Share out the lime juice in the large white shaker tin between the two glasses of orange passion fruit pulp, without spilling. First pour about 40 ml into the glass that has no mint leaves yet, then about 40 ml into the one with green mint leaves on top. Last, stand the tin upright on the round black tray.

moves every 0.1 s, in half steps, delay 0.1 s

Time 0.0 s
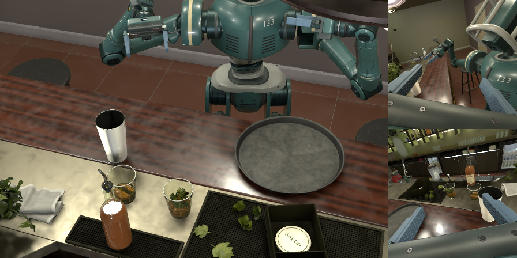C543 R457742598511529405401502489110e413790669 L569720603409507541540544581110e636787602

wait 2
R502500498
R505500493
R508498489500498502500
R512498486e497486494
R514500484501498504500e497486492
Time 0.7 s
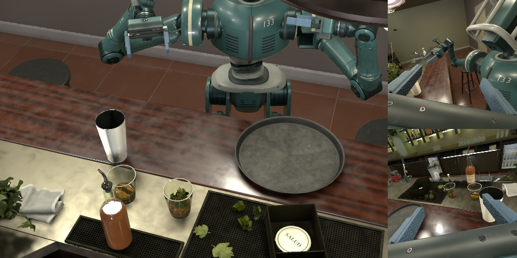C543 R457742596512529405401502488110e413788670 L569720603409507541540544581110e636787602

R515500480501496504500e495482497
R517500475501496504500e494476499
R516502473501498504500e494470501
R516506471501498506500e494470503
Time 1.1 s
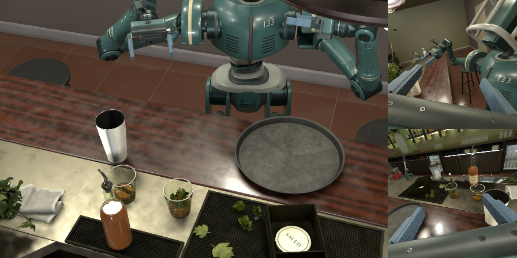C543 R461742592513530405401499487110e412784669 L569720603409507541540544581110e636787602

R514508470501500506500e493470505
R509512468501500506500e495468507
R506516469501500506500e496470511
R500520470501502504500e496468517
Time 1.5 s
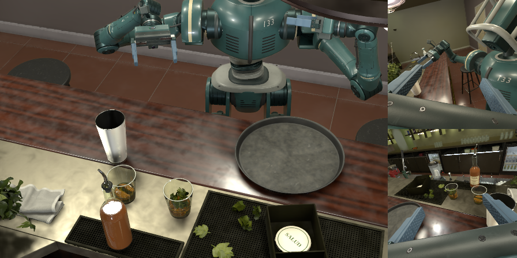C543 R463744585511531406401495487110e410777670 L569720603409507541540544581110e636787603

R494522471503504504500e494468517
R486526472503504504500e497468521
R478530473503506504500e496472527
R470534476503508504500e498474531
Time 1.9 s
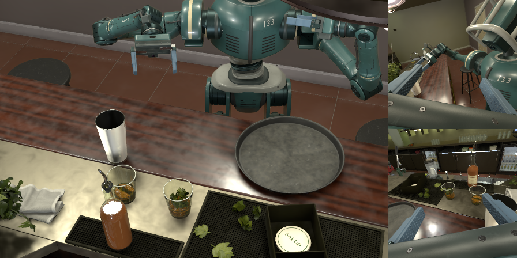C543 R461749579508533406401492489110e409770674 L569720603409507541540544581110e636787602

R465536481504508501500e499476533
R461538485504508499500e501476534
R456538488502508500500e502476538
R452540493502510500500e501482536
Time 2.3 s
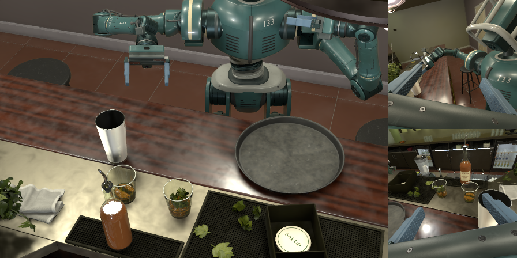C543 R455756575502535406401491494110e409765680 L569720603409507541540544581110e636787603

R451538497502510498500e501494532
R454540501503510495500e501500532
R454544503503508495500e503502532
R456542506503508495500e504502530
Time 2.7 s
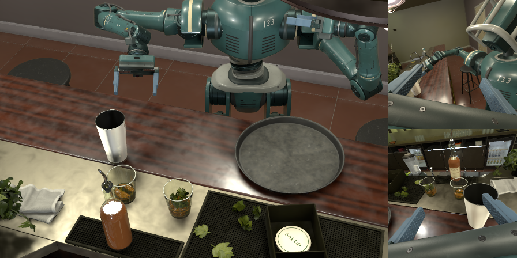C543 R443765574495536407400493502110e410763688 L569720603409507541540544581110e636787602

R459538508503508495500e504502528
R465534509501508496500e504504526
R469530509501506494500e505506519
R475526508501504496500e504506516
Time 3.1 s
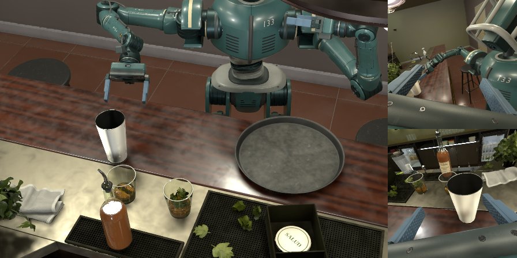C543 R434773575491538408400497508110e411763694 L569720603409507541540544581110e636787603

R481520507501504496500e502504516
R487516506
R490510503
R496506501500502500500
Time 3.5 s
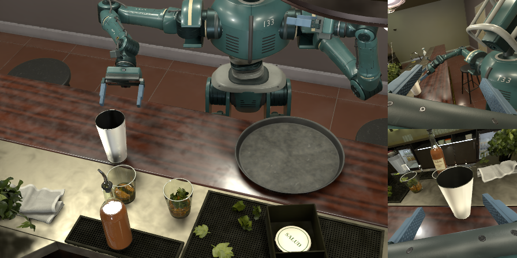C543 R430778577490539408401500511110e412764698 L569720603409507541540544581110e636787603

R498502500
hold
hold
R499506494
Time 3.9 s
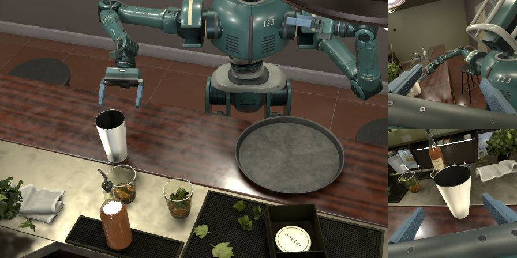C543 R429779577489539408401500512110e412764698 L569720603409507541540544581110e636787603

R498514488496500501500
R494528475492500499500
R491536463490500499500
R488544447488498500500
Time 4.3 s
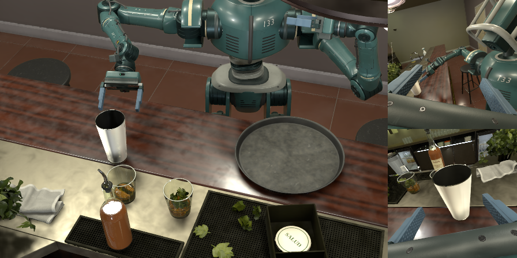C543 R428782574489536407401500512110e411764696 L569720603409507541540544581110e636787603

R487548437486500502500
R489544439490500501500
R492532445492500501489
R494520456
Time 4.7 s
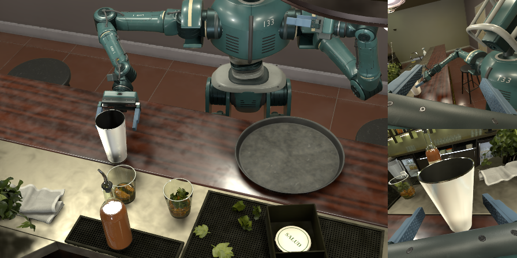C543 R426792562489528405401500511110e410767685 L569720603409507541540544581110e636787603

R495514464498500500460
R496508474498500498460
R499504480498500500460
R499502490500500500460
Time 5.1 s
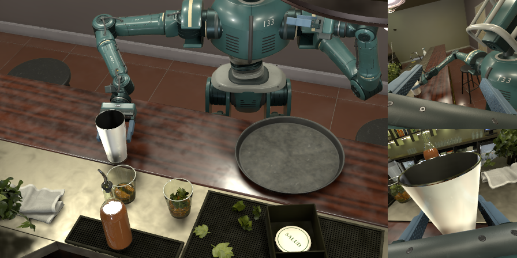C543 R424795554489526404401500511086e409769677 L569720603409507541540544581110e636787603

R499502496502500500490
R500502500500500500490
R500502500500500500490
hold
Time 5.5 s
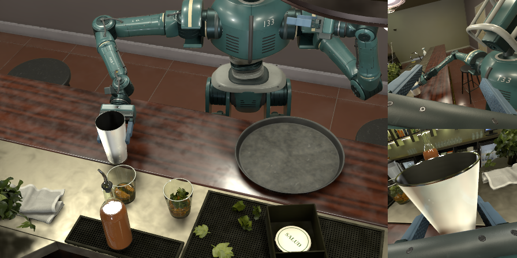C543 R424795552489526404401500511080e409769676 L569720603409507541540544581110e636787603

hold
hold
hold
hold
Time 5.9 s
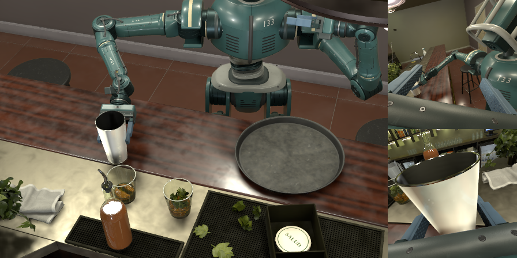C543 R424795552489526404401500511080e409769676 L569720603409507541540544581110e636787603

hold
hold
R500494498
R497482494
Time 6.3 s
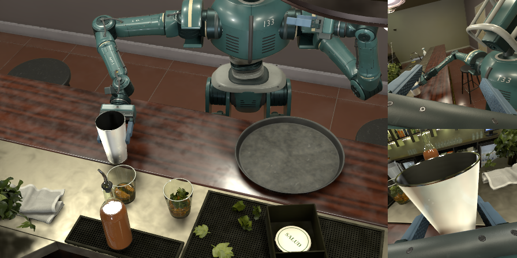C543 R424795552489526404401500511080e409769676 L569720603409507541540544581110e636787603

R494466485501502508500
R489456479500506514500
R488460475501508522500
R486468472502510530500
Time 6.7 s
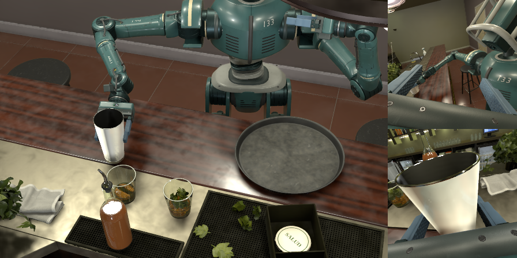C543 R423790550486526405401495513080e409769674 L569720603409507541540544581110e636787602

R481476470505512534500
R481482468505512534500
R483484468505510532500e507494454
R483486466507510531500
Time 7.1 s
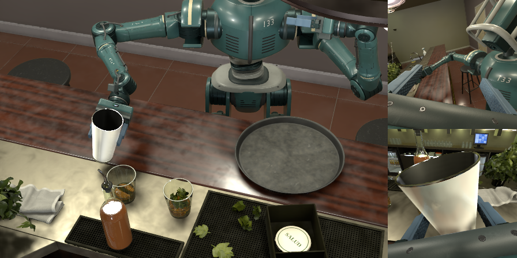C543 R419785543472525407406472521080e410769665 L569720603409507541540544581110e636787602

R481486466507512533500
R481492464509512533500
R483492464509512533500
R483494466509510533500
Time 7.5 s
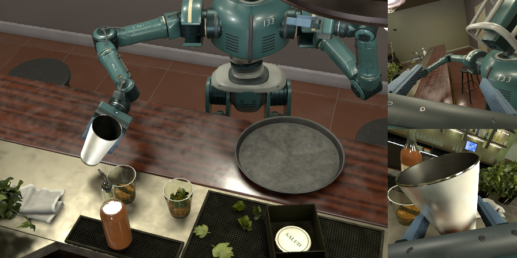C543 R415783537460523411416451525080e413769655 L569720603409507541540544581110e636787603

R483496468511510531500
R483498468511512531500
R483500470511512531500
R486502474513510530500e520494459
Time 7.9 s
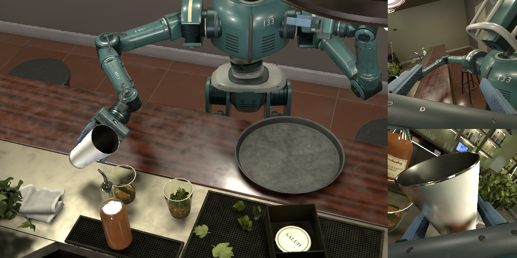C543 R411782528446518418435429527080e417769645 L569720603409507541540544581110e636787603

R489502479512510527500e519492465
R492500485509508521500
R495500491506504513500
R497500494503502508500
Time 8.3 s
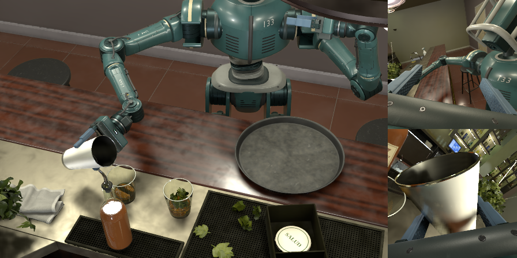C543 R408782524437514423452416524080e421768637 L569720603409507541540544581110e636787603

R498500498503502506500
hold
hold
hold
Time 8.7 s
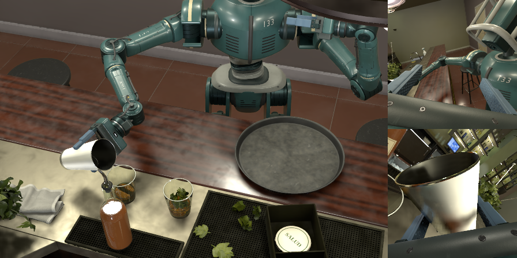C543 R407782523436513425456413523080e422768636 L569720603409507541540544581110e636787603

hold
R502498502500500502500
R502498502501500506500
R503498504504500512500
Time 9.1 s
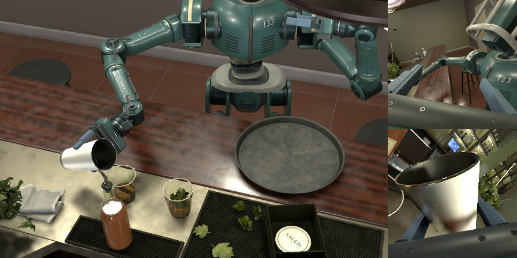C543 R408782523436513425456413523080e422768636 L569720603409507541540544581110e636787603

R505500503506500515500
R505500503508500515500
R507500503508500515500
R505500503506500513500
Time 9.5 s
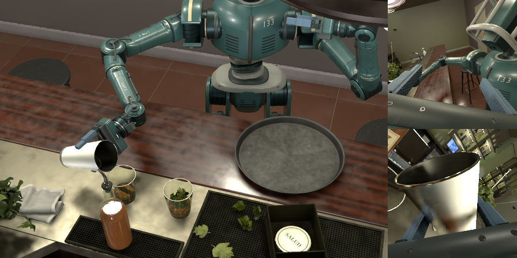C543 R408783523435510425463409520080e422768635 L569720603409507541540544581110e636787603

R504500501506498511500
R502500500505498509500
R502498500503500510500
R502498500503500508500
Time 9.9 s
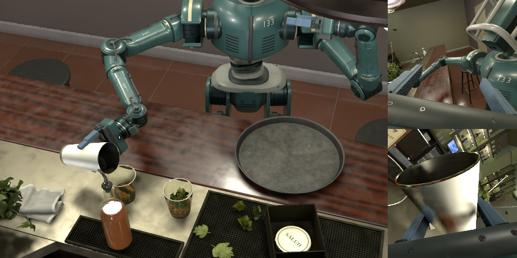C543 R409783524434508425472405514080e422768635 L569720603409507541540544581110e636787603

R502500502503500506500
R500498502
R500498500501500504500
R500498500
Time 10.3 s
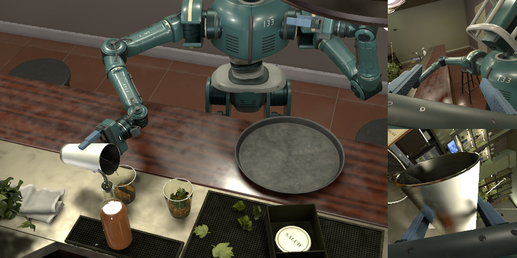C543 R409783524434507425476404512080e423768635 L569720603409507541540544581110e636787603

hold
hold
hold
hold
